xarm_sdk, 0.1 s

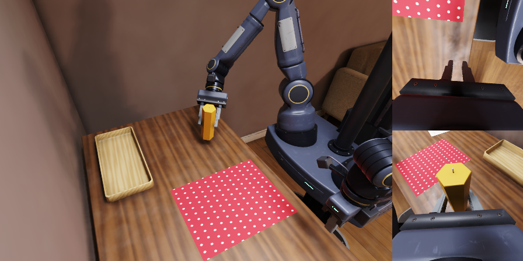R 403 -261 948, 48 60 -64, 80 -60 4, 49. L 300 217 930, -1 0 -100, -100 0 1, 22. Base. Camera 730 330 1463, -33 -70 -63, -90 43 0
right.set_servo_cartesian([403.3, -261.3, 947.9, 176.2, -50.0, 55.9])
right.set_gripper_position(379)
left.set_servo_cartesian([300.4, 216.9, 930.1, 179.7, 0.0, -89.9])
left.set_gripper_position(168)
base.move(0.0, 0.0, 0.0)

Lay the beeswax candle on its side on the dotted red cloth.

right.set_servo_cartesian([406.4, -232.6, 944.1, 173.5, -41.7, 60.9])
right.set_gripper_position(302)
left.set_servo_cartesian([300.3, 217.1, 930.0, 179.7, -0.1, -89.9])
